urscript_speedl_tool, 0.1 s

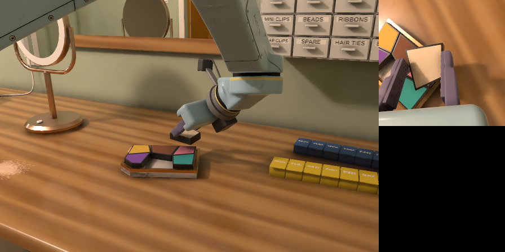R 9 236 670, -51 64 57, 74 0 67, 45. Camera 306, -1 33 94, 100 2 0

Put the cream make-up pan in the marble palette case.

speedl(in_tool([0.006, -0.093, 0.017, 0.54, -0.04, -0.45]), a=5)
rq_move(104)
